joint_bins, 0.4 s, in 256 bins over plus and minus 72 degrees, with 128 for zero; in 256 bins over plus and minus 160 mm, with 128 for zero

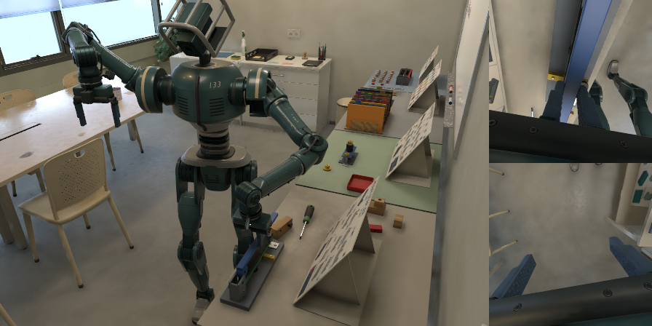R joints -20 138 36 107 -45 84 -142, 390 -253 483, 0 0 -100, 0 100 0, 110. L joints 59 42 -73 84 -108 94 26, 461 257 119, -19 6 -98, -23 -97 -1, 21. Torso joints 492. Base. Camera 1439 435 925, -87 -18 -46, -19 98 -3

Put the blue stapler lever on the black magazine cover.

128 128 128 128 128 128 128 255 129 125 128 123 128 128 126 28 128 128 128 128
